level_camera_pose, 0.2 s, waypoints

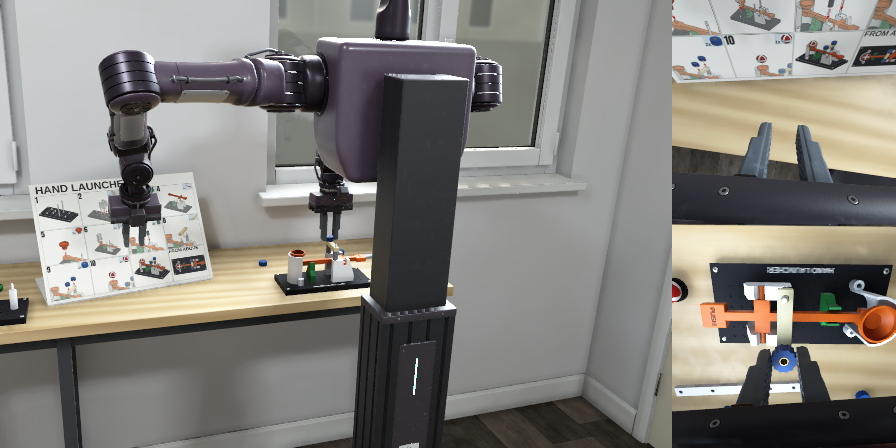R 11 581 1751, 0 100 0, -90 0 -44, 23. L -450 537 1512, -15 93 34, 91 0 41, 23. Base. Camera 709, 1 30 95, 100 -5 0
R503645688500600500410500456023 L388634628485593534591500541023 B500500500

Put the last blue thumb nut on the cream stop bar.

R503645688501600500409501458017
